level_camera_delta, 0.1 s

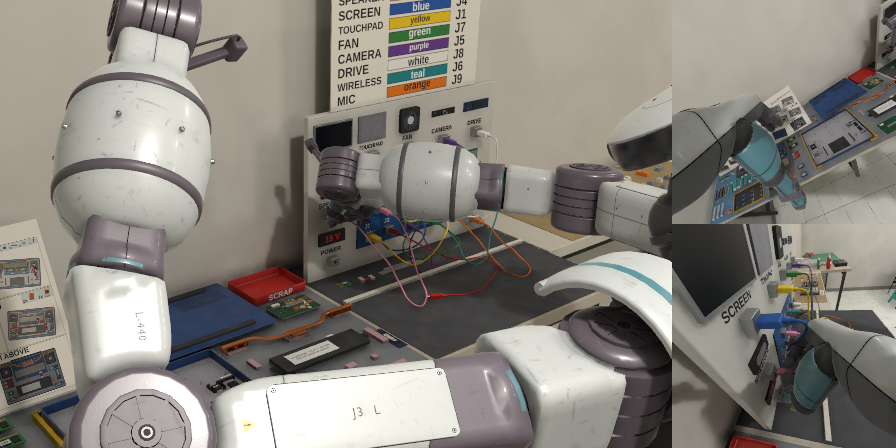R 24 748 1855, -35 80 48, 83 3 55, 0, tips 22 45 132, 27 70 136, 9 55 79. L -241 404 1095, 0 100 0, 63 0 -78, 119, tips 21 14 152, 30 -130 154, 6 -130 154. Base. Camera 887, 1 38 93, 100 -1 0

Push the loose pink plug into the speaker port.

R497502504503498502501t504517491i504482489m500500500 L499500501 B500500500
